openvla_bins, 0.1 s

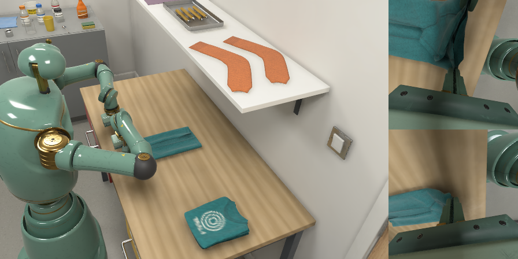R -298 102 1566, -1 64 77, -92 29 -26, 5. L -359 23 1661, 12 83 54, -91 31 -28, 3. Base. Camera 1142, 3 -78 -62

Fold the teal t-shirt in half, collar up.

135 119 124 130 128 129 5 135 118 125 126 128 127 2 128 128 128
